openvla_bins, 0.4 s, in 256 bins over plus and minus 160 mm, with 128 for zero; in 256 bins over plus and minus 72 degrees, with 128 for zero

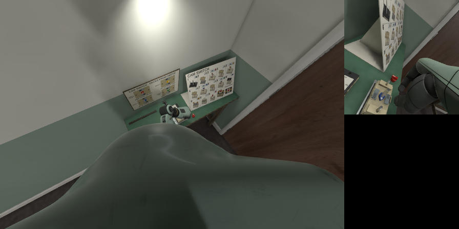R 92 14 957, 8 42 90, 94 -35 8, 3, tips 19 40 148, 21 72 150, 8 53 89, -13 48 80. Camera 965, 0 -45 -89

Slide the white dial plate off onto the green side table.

123 114 125 127 117 107 52 128 117 128 127 139 128 128 128 128 128 128 128
